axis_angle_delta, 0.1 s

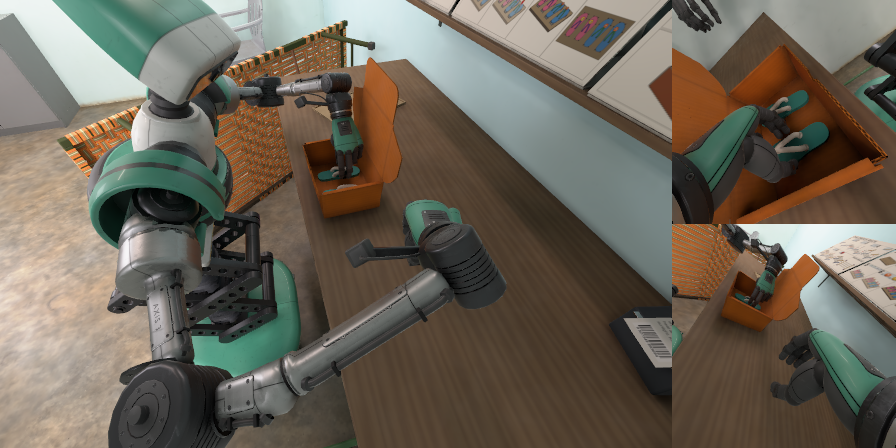R 489 -319 959, 7 25 -97, 27 93 26, 38, tips 15 20 124, 21 73 125, 3 74 125, -12 74 122, -28 76 109. L 451 79 829, -1 5 -100, -4 100 5, 45, tips 15 -17 124, 24 -77 126, 6 -77 125, -10 -41 64, -21 -40 59. Base. Camera 317 -602 1369, 10 65 -75, 98 -20 -4

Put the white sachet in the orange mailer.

right thumb: 0.0 0.0 0.0; middle: 0.0 0.0 0.0; little: 0.0 0.0 0.0
left position: 0.0 -0.1 0.5; gripper: 4.4; thumb: 0.0 0.0 0.0; index: 0.0 0.1 0.0; middle: 0.0 0.0 0.1; ring: 0.0 0.0 0.1; little: 0.0 0.0 0.0
base: 0.0 0.0 0.0
